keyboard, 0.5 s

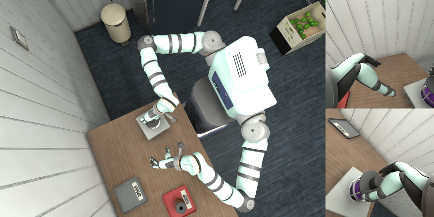R -68 990 149, 0 100 0, -93 0 -37, 69, tips 24 -1 104, 16 82 105, 2 79 106. L -25 923 -26, -35 81 47, 80 0 60, 77, tips 13 6 104, 18 -82 106, 4 -86 106. Camera 1154, -1 98 20, 100 1 0

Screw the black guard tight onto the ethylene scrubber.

R> a11 r62 w34 k3 q6 j6 z12 thumb -15 -1 0 index 1 0 0 middle 1 1 -1 L> d1 r1
